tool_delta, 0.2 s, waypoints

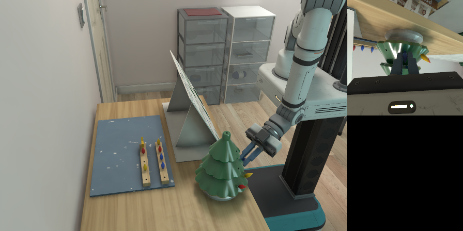R 225 621 665, -71 54 -45, 62 18 -76, 11. Base. Camera 1494, 0 56 83, 100 0 0

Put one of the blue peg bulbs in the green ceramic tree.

R501501504500500500489 B500500500
